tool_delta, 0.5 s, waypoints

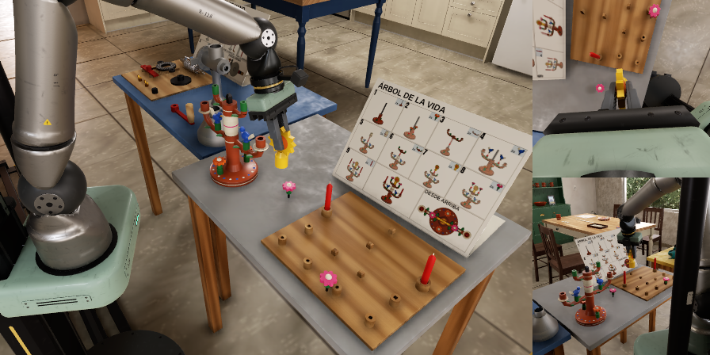R 32 471 752, 22 96 -17, -60 0 -80, 16. Base. Camera 1514, 0 60 80, 100 1 0

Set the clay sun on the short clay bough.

R382438359494500520494 B500500500
